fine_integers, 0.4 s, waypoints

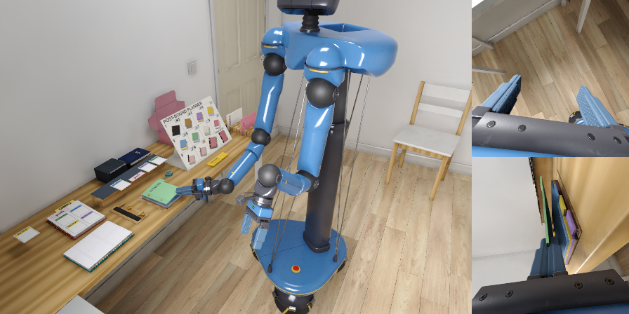R 632 -28 40, 95 -28 -9, -11 -6 -99, 3. L 444 457 142, 39 25 -89, 10 -97 -23, 94. Base. Camera 689 1193 919, -23 -83 -51, -96 29 -4
63216,-2815,3995,-11963,14587,-14277,303,44386,45683,14194,-28320,-697,-5885,9400,0,0,0

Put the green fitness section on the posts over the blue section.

63199,-2842,3671,-11982,14575,-14268,5,44395,45681,14189,-28321,-697,-5884,9400,-24,-13,0
